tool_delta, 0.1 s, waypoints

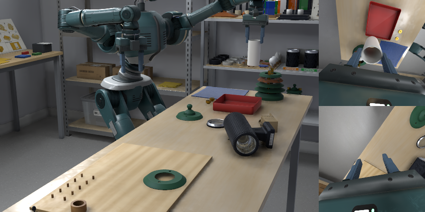R -107 306 1650, 0 100 0, 90 0 43, 60. L 445 248 2045, 1 100 0, -90 1 44, 56. Base. Camera 1311, 0 27 96, 100 1 0

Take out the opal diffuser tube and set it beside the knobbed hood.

R499500500 L598527500500502494497 B500500500
